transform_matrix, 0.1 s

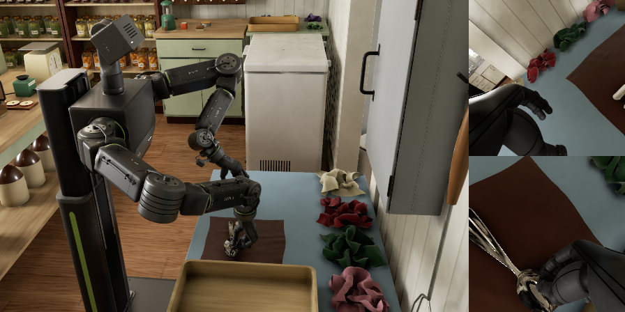R 437 -189 802, -61 -8 -79, 78 10 -62, 0, tips 15 37 102, 19 47 105, 6 45 104, -9 36 47, -19 35 43. L 404 66 847, 9 0 -100, -100 0 -9, 45, tips 13 -10 104, 20 -68 105, 5 -68 105, -8 -34 56, -18 -33 50. Base. Camera 596 -1253 1675, -13 87 -47, 99 13 -3
right matrix: -0.128 0.780 -0.612 0.437 0.992 0.103 -0.077 -0.189 0.003 -0.617 -0.787 0.802; gripper: 0.000; thumb: 0.015 0.037 0.102; index: 0.019 0.047 0.105; middle: 0.006 0.045 0.104; ring: -0.009 0.036 0.047; little: -0.019 0.035 0.043
left matrix: -0.003 -0.996 0.086 0.404 -1.000 0.003 -0.002 0.066 0.002 -0.086 -0.996 0.847; gripper: 0.045; thumb: 0.013 -0.010 0.104; index: 0.020 -0.068 0.105; middle: 0.005 -0.068 0.105; ring: -0.008 -0.034 0.056; little: -0.018 -0.033 0.050
base: 0.000 0.000 0.000

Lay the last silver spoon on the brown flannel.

right matrix: -0.164 0.775 -0.611 0.438 0.985 0.159 -0.063 -0.188 0.048 -0.612 -0.789 0.800; thumb: 0.016 0.051 0.096; index: 0.018 0.040 0.102; middle: 0.005 0.039 0.100; little: -0.018 0.035 0.043
left matrix: -0.003 -0.996 0.086 0.404 -1.000 0.003 -0.003 0.066 0.002 -0.086 -0.996 0.847; middle: 0.005 -0.067 0.105; little: -0.017 -0.033 0.050
